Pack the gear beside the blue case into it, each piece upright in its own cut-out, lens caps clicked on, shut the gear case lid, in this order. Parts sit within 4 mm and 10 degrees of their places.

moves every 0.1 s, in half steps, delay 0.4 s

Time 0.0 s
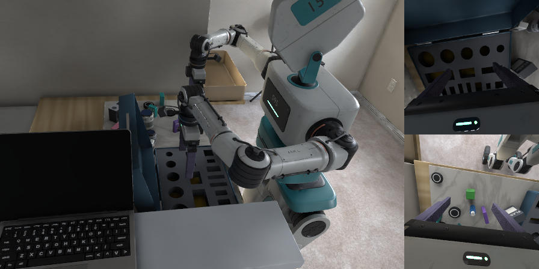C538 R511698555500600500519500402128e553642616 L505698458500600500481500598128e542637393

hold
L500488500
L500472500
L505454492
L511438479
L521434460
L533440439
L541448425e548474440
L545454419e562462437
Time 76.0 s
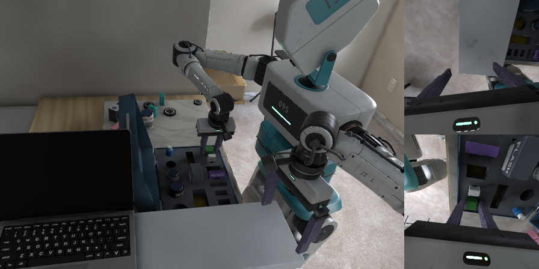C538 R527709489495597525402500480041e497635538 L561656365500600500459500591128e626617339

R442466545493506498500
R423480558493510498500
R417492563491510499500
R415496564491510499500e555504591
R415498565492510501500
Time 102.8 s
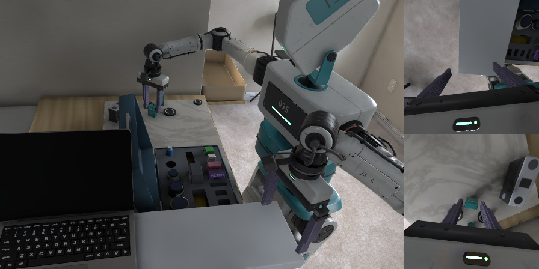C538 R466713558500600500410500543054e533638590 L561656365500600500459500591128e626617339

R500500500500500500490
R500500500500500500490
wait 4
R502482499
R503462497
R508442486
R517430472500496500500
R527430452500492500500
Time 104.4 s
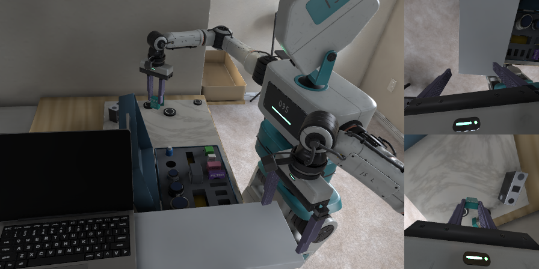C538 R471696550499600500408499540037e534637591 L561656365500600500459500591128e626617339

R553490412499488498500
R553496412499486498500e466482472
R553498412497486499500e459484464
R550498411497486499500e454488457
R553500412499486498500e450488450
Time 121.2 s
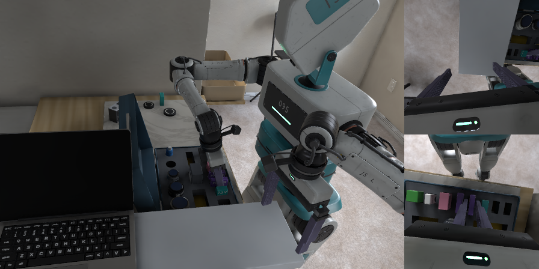C538 R536709448526597505519500402024e496641516 L561656365500600500459500591128e626617339

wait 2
R500482500
R498460501
R498438505
R496428512500502500500
R483440536501512502500
R470458562501522502512
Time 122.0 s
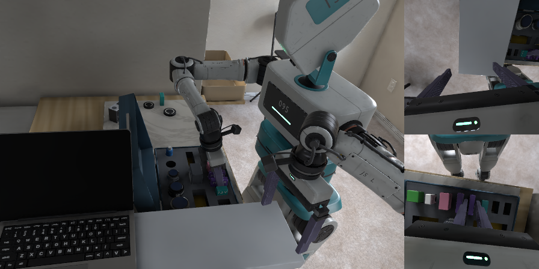C538 R536708448525597505519500402024e496640516 L561656365500600500459500591128e626617339

R460476583500528504500e506484609
R459490592500530504500e516492618
R457496593501532504500e526496616
R456500593501532504500
R456502595502530506500
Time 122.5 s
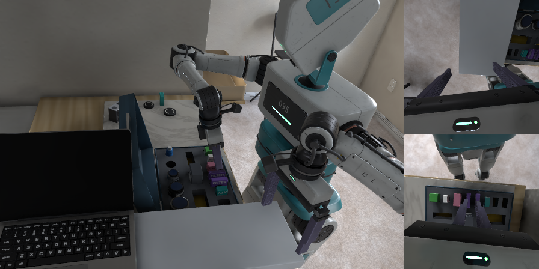C538 R531691458524597502508500400024e496631533 L561656365500600500459500591128e626617339

R456502595504530505500
R456502593504532505500
R456502593504532505500
R456502595504530505500
R456502595504530505500
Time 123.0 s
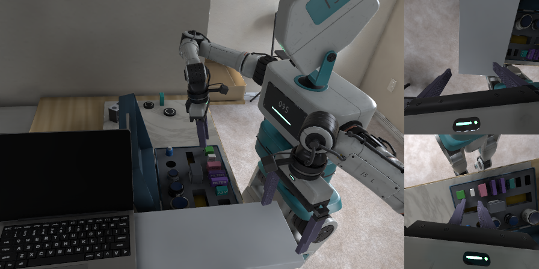C538 R520691482520598495481499402036e504632559 L561656365500600500459500591128e626617339

R454502596504532505500
R454502596504532505500
R454500596504530505500
R456500595506530504500
R456502595506532504500
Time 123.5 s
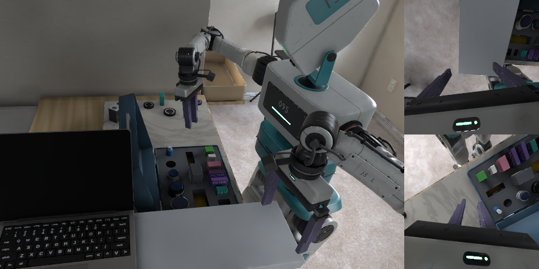C538 R508691508513599493452500412036e523635583 L561656365500600500459500591128e626617339

R456502595506532504500
R456502595506530504500
R456502595506530504500
R454502596506532504500e520508508 Le502500499
R454502596506532504500
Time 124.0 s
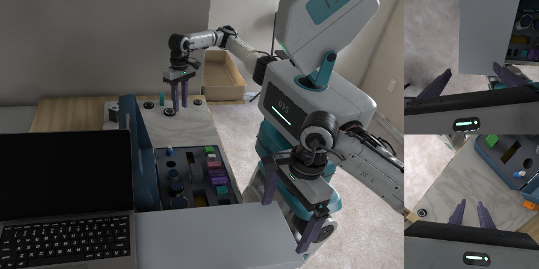C538 R496691534507599492428500431036e541637594 L561656365500600500459500591128e626617339

R456508595506532504500
R458516594507530502500
R461524585507528502500
R465532573505526502500
R476540551505518502500
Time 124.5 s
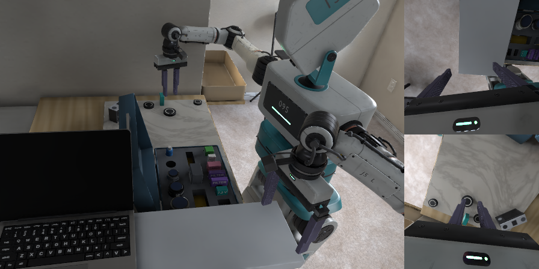C538 R482692564502600495409500458036e548638597 L561656365500600500459500591128e626617339

R487544533503510503500
R493540515
R497530503
R499516498
hold
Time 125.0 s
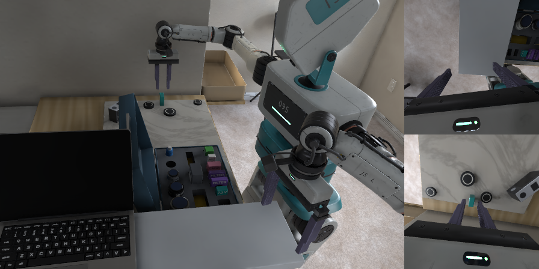C538 R474701584501600499402501480036e547637597 L561656365500600500459500591128e626617339

hold
R500508500
R500520500
R501526502502498499500
R501526502
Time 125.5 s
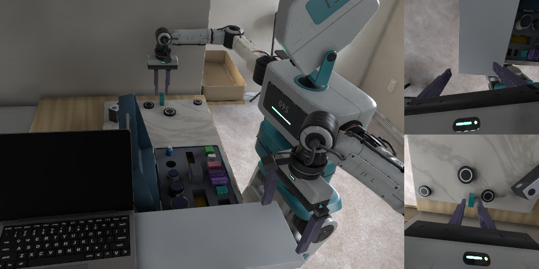C538 R473706585500600500402500481036e547637597 L561656365500600500459500591128e626617339

R500522500500500500500
R502514499
R500506500
R500502500
hold
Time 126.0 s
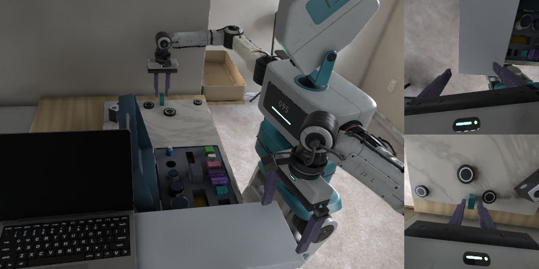C538 R473711585500600501402500480036e547637597 L561656365500600500459500591128e626617339

R500500500500500500464
hold
hold
hold
hold
hold
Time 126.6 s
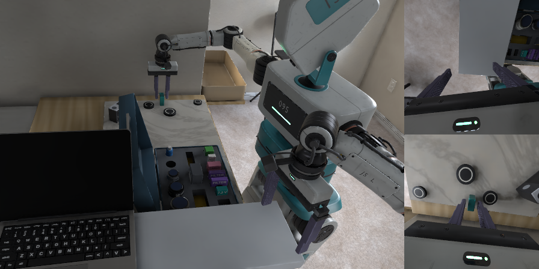C538 R473713585500600500402500480036e547637597 L561656365500600500459500591128e626617339

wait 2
R501480497
R502458495
R508438482500496500500
R515426465500490500500e506504504
R524430444500482500500e503506503
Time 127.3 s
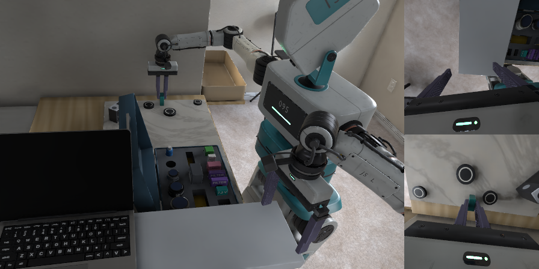C538 R473711585500600500402500480019e547637597 L561656365500600500459500591128e626617339

R530440425499474498500e497502499
R536454412499472498500e493498498
R540468406499472498500e490498497
R541480404499472498500e483498495
R540486402497472499500e476498494
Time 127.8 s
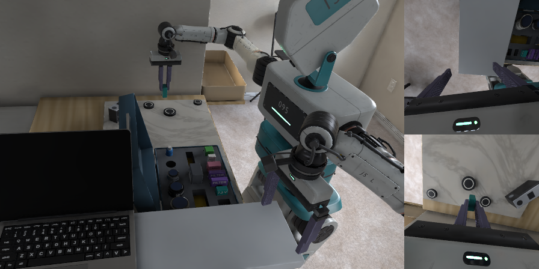C538 R478694573500600501406500467019e549638598 L561655365500600500459500591128e626617339

R540492402497472499500
R542496399499472498500
R542500399499472498500
R542502401497472499500
R542500401497472499500
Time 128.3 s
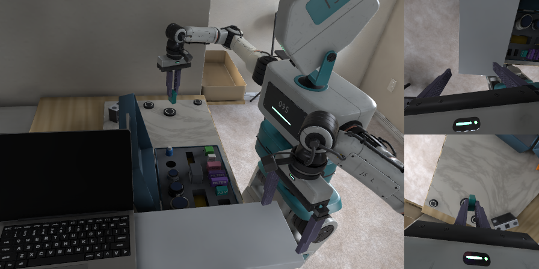C538 R488688549499600501416500446019e545637596 L561656365500600500459500591128e626617339

R540500402499472498500e437486457
R542500399499472498500
R540500400497472499500
R542500401497472499500
R540500402498472501500
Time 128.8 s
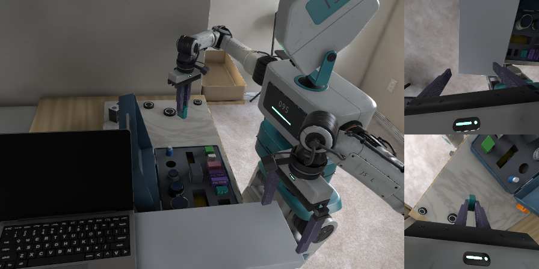C538 R500688522500600501434500425019e532636590 L562655365500600500459500591128e626617339

R540500402498472501500e434482409
R540500402497474499500e442480402
R540500402499474498500
R542500401499472498500
R542500399497472499500
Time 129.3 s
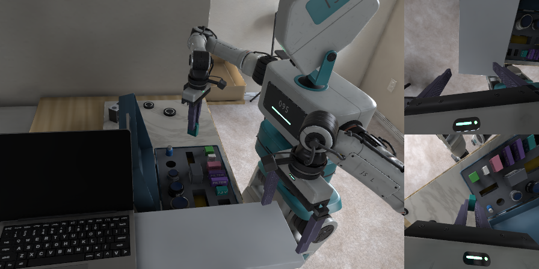C538 R511688494499600501456500410019e512632571 L561656365500600500459500591128e626617339

R540498402498472501500
R540498402498472501500e488488387
R540500402498472501500e498488390
R540502402497472499500e507492393
R540506402497472499500e514502394
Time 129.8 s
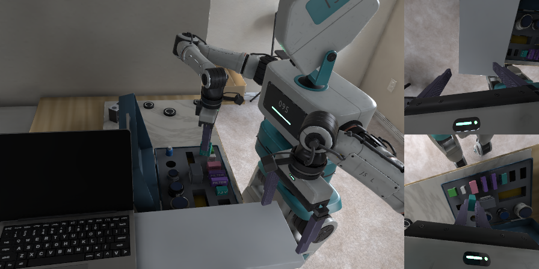C538 R523688467500600501481501402019e498628540 L561656365500600500459500591128e626617339

R537514410498474501500e520506403
R535522421498476501500
R523534442498482501500
R513542465497490499500
R505540483
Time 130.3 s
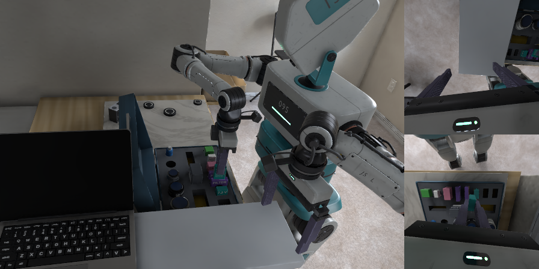C538 R534689440500600501508501400019e498626508 L561655365500600500459500591128e626617339

R500530496
R500516500
hold
hold
hold
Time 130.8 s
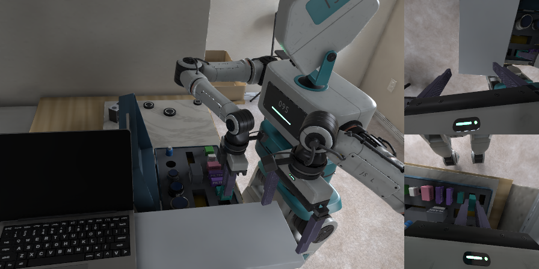C538 R539699428500600500519500402019e502632494 L561656365500600500459500591128e626617339

R498502501
R498506501501500502500
R500508500
R500510500
R501512502
R501512502
R500510500
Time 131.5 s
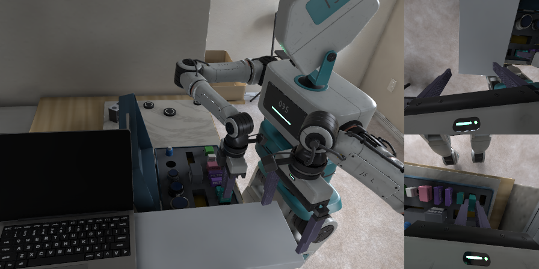C538 R538701428500600500519500402019e502632494 L561656365500600500459500591128e626617339

R499510498
R500510500
R500510500
R500510500
R500512500
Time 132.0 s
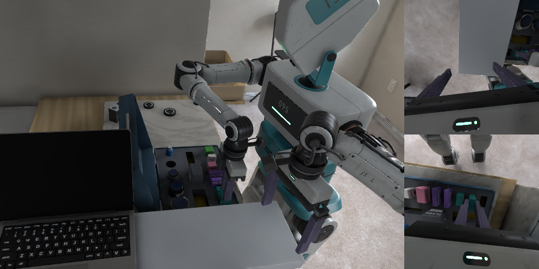C538 R539704429500600500519500402019e502634494 L561656365500600500459500591128e626617339

R500512500
R500510500
R500510500
R500510500
R500510500
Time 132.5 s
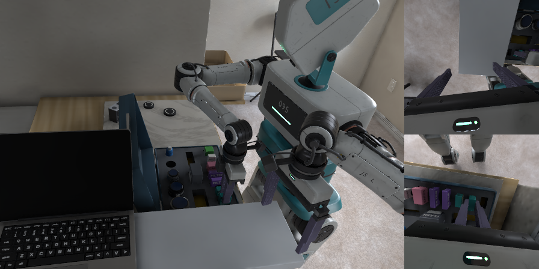C538 R539707429500600500519500402019e502635494 L561656365500600500459500591128e626617339

hold
R500502500
hold
hold
R500500500500500500510
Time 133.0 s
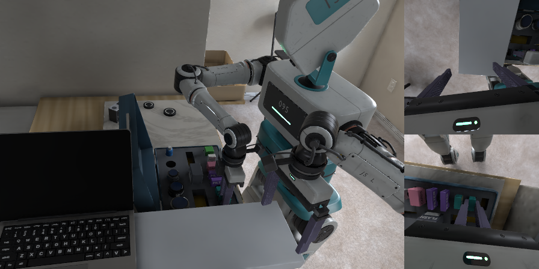C538 R539710429500600500519500402019e502637494 L561656365500600500459500591128e626617339

hold
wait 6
R498482501
R497460503
R488444515500506500500
R478438532500516500500
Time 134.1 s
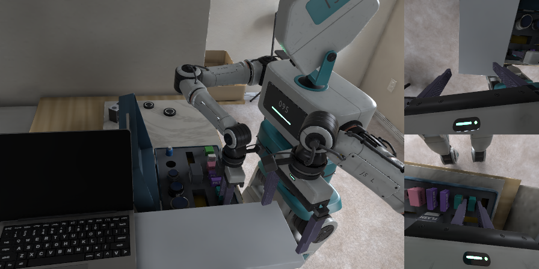C538 R539710429500600500519500402029e502637494 L561656365500600500459500591128e626617339

R462444548500526500500
R453460562502532499529
R449476570502534499500
R445484571500536500500
R445490571500536500500
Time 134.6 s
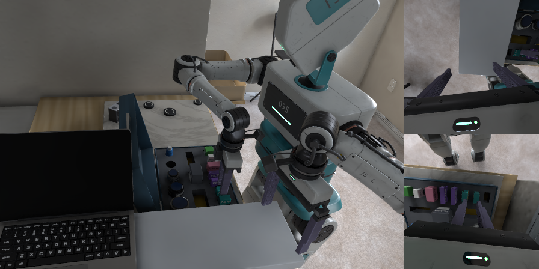C538 R535697434499600500511500401029e500631498 L561656365500600500459500591128e626617339

R446496573502536499500
R444502574502534499500
R444504574502534499500e509500588
R444502574503536501500
R444502572501536502500
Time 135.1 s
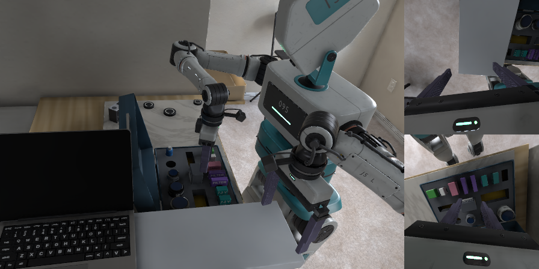C538 R520691453500600500477500403058e496628522 L561656365500600500459500591128e626617339

R444502574500536500500
R444502574502534499500
R445502571502534499500
R445504571501536502500
R444504574501536502500
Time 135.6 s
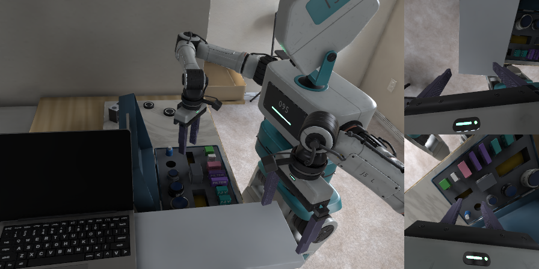C538 R505692473500600500446500416058e499630546 L561656365500600500459500591128e626617339

R444502574502536499500
R442502573502536499500e528500541
R443504570501534502500e530496540
R443504570501534502500e524504531
R444504572501536502500e523506528
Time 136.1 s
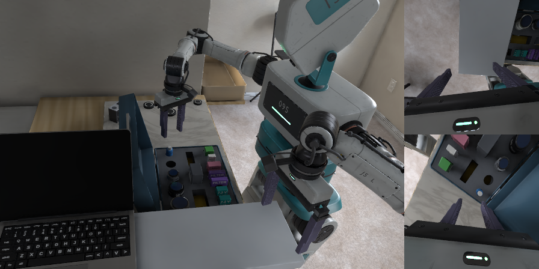C538 R488693496501600500419501442058e509633568 L561655365500600500459500591128e626617339

R441504571501536502500
R441504571500534500500
R440506569502534499500
R440508569503536501500
R440508567501536502500
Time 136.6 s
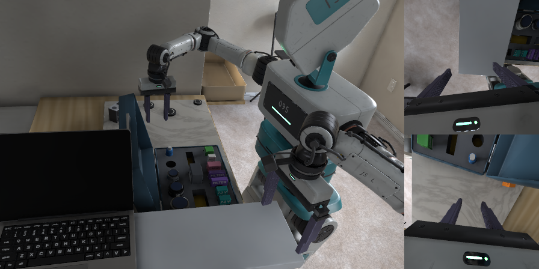C538 R474694514500600500405500469058e515633575 L561656365500600500459500591128e626617339

R437508566501536502500
R434510565501536502500
R433514561501534502500
R432516553501534502500
R431518545503532501500
